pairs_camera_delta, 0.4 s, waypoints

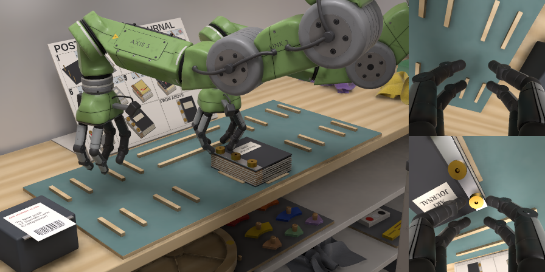R 31 16 1426, -1 88 48, -96 13 -26, 29, tips 18 -24 146, 18 21 147, -18 18 146, -18 -18 146. L -200 49 1245, 2 92 38, -48 35 -81, 32, tips 18 24 147, 18 -24 146, -18 -24 147, -18 24 146. Base. Camera 626, -2 -92 -38

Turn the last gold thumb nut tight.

R: position x=-1 y=-4 z=-3 rotation rx=-1.2 ry=-4.4 rz=-1.8 grip=+3 thumb thumb_x=+1 thumb_y=-2 thumb_z=+0 index index_x=+0 index_y=+1 index_z=+0 middle middle_x=+0 middle_y=+2 middle_z=+1 ring ring_x=+0 ring_y=-2 ring_z=+1 | L: position x=+0 y=+0 z=+0 rotation rx=-0.1 ry=-0.5 rz=-0.3 thumb thumb_x=+0 thumb_y=-1 thumb_z=+0 index index_x=+0 index_y=-1 index_z=+1 middle middle_x=+0 middle_y=+0 middle_z=+0 ring ring_x=+0 ring_y=-1 ring_z=+0 | base forward=+0 left=+0 turn_left=+0.0
